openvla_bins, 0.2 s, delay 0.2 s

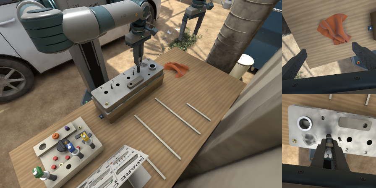R -15 -184 734, -2 61 79, -72 54 -44, 18. L 309 -383 860, -1 61 79, -83 43 -35, 128. Base. Camera 1482, 1 -61 -79

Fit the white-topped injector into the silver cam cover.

127 134 136 128 128 128 1 128 128 128 128 128 128 254 128 128 128
